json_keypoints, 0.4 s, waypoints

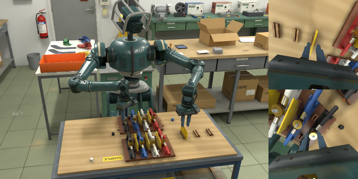R 431 -90 74, 0 0 -100, 79 -62 0, 27. L 584 236 91, 1 -2 -100, 5 -100 2, 21. Base. Camera 1752 -229 903, -89 13 -44, 15 99 0
{"right": {"points": [431.3, -90.0, 194.3, 412.8, -75.3, 74.3, 449.8, -104.3, 74.3]}, "left": {"points": [583.2, 237.9, 211.3, 585.4, 215.6, 91.6, 583.4, 256.5, 91.0]}, "base": [0.0, 0.0, 0.000]}

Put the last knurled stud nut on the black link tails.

{"right": {"points": [431.1, -89.3, 193.2, 432.5, -71.3, 73.1, 429.9, -108.0, 73.2]}, "left": {"points": [583.5, 238.0, 211.1, 585.6, 215.7, 91.4, 583.7, 256.6, 90.8]}, "base": [-0.1, 0.0, 0.000]}
